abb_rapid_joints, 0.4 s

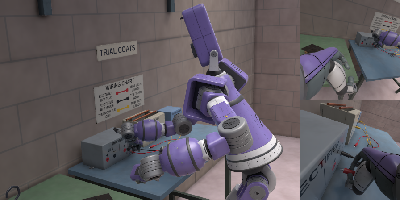R joints 61 -6 -31 57 -24 -107 134, 565 -133 38, 30 -9 -95, -28 -96 0, 1, tips 18 36 106, 19 59 107, 6 45 62, -10 43 55. L joints -57 58 58 105 -42 60 145, 247 394 178, -12 -70 -71, -99 17 0, 13, tips 18 -27 106, 18 -66 108, 6 -44 74, -10 -40 66. Torso joints 466. Base. Camera -218 1538 784, 36 -91 -23, -93 -35 -5
T_ROB_R: MoveAbsJ [60.5,-6.0,-31.0,56.7,-24.5,-107.3,134.2], vmax, fine, tool0;
T_ROB_R: g_MoveTo 1.3;
T_ROB_R: Set_thumb [17.6,35.7,106.0];
T_ROB_R: Set_index [19.0,58.6,107.5];
T_ROB_R: Set_middle [6.5,45.5,61.9];
T_ROB_R: Set_ring [-10.0,43.2,55.3];
T_ROB_L: MoveAbsJ [-56.8,57.9,57.7,105.3,-41.6,59.5,144.9], vmax, fine, tool0;
T_ROB_L: g_MoveTo 12.8;
T_ROB_L: Set_thumb [17.5,-27.3,106.5];
T_ROB_L: Set_index [17.5,-66.5,108.1];
T_ROB_L: Set_middle [5.9,-43.8,74.1];
T_ROB_L: Set_ring [-9.8,-40.5,65.9];
Set_torso [466.3];
Set_base [0.0,0.0,0.0];

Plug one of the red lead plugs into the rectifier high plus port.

T_ROB_R: MoveAbsJ [64.5,-5.1,-33.8,51.8,-19.9,-105.6,135.9], vmax, fine, tool0;
T_ROB_R: g_MoveTo 0.0;
T_ROB_R: Set_thumb [19.1,44.3,101.7];
T_ROB_R: Set_index [20.2,50.6,103.0];
T_ROB_R: Set_middle [6.4,45.5,61.8];
T_ROB_R: Set_ring [-10.0,43.3,55.3];
T_ROB_L: MoveAbsJ [-56.8,57.8,58.0,105.4,-41.5,59.7,145.0], vmax, fine, tool0;
T_ROB_L: Set_thumb [16.9,-27.5,105.8];
T_ROB_L: Set_index [17.5,-66.4,108.1];
T_ROB_L: Set_middle [5.8,-43.8,74.1];
T_ROB_L: Set_ring [-9.8,-40.9,65.6];
Set_torso [465.4];
Set_base [-0.1,0.0,0.0];
